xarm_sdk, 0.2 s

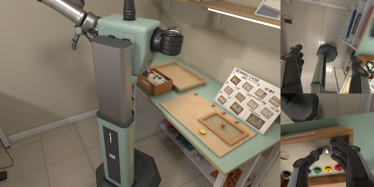R 493 130 99, 1 0 -100, 54 84 0, 24, tips 0 -21 145, 23 17 146, 0 21 147, -23 17 147. L 198 527 369, 1 0 -100, 90 -43 1, 126, tips 0 76 145, 23 -74 147, 0 -74 147, -23 -74 147. Base. Camera -831 -583 917, 72 41 -56, 51 -86 2
right.set_servo_cartesian([492.9, 129.8, 98.6, 179.8, 0.5, 147.4])
right.set_gripper_position(161)
right.move_thumb(0.0, -21.0, 145.5)
right.move_index(23.0, 16.8, 146.4)
right.move_middle(0.0, 20.6, 147.4)
right.move_ring(-23.0, 16.7, 146.5)
left.set_servo_cartesian([198.3, 527.3, 369.3, 179.6, 0.0, 64.4])
left.set_gripper_position(850)
left.move_thumb(0.0, 75.7, 144.9)
left.move_index(23.0, -74.1, 146.5)
left.move_middle(0.0, -74.1, 146.5)
left.move_ring(-23.0, -74.1, 146.5)
base.move(0.0, 0.0, 0.0)

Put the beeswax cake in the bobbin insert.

right.set_servo_cartesian([493.2, 129.9, 103.6, 179.8, 0.5, 147.4])
right.set_gripper_position(158)
right.move_thumb(0.0, -20.7, 145.4)
right.move_index(23.0, 16.4, 146.4)
right.move_middle(0.0, 20.2, 147.4)
right.move_ring(-23.0, 16.2, 146.5)
left.set_servo_cartesian([198.2, 527.5, 369.3, 179.6, 0.1, 64.4])
base.move(0.1, -0.2, 0.0)
